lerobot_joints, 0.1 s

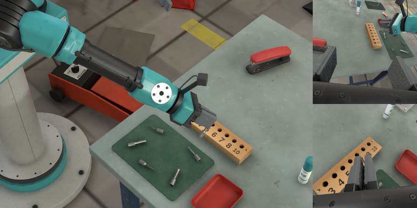R joints -13 59 70 108 0 27, 835 37 106, 76 37 -53, 59 -75 32, 5. L joints 17 19 117 110 34 29, 595 279 230, 84 -42 -33, -44 -90 3, 94. Camera 1200 -716 1190, -36 51 -78, 82 57 0
{"right_j1.pos": -12.6, "right_j2.pos": 58.7, "right_j3.pos": 70.1, "right_j4.pos": 107.9, "right_j5.pos": -0.2, "right_j6.pos": 26.9, "right_grip.pos": 5, "left_j1.pos": 17.3, "left_j2.pos": 18.5, "left_j3.pos": 117.1, "left_j4.pos": 110.4, "left_j5.pos": 33.9, "left_j6.pos": 29.2, "left_grip.pos": 100}

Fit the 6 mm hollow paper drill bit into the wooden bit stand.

{"right_j1.pos": -13.0, "right_j2.pos": 59.0, "right_j3.pos": 69.3, "right_j4.pos": 97.1, "right_j5.pos": 2.6, "right_j6.pos": 38.6, "right_grip.pos": 0, "left_j1.pos": 17.3, "left_j2.pos": 18.5, "left_j3.pos": 117.1, "left_j4.pos": 110.4, "left_j5.pos": 33.9, "left_j6.pos": 29.2, "left_grip.pos": 100}
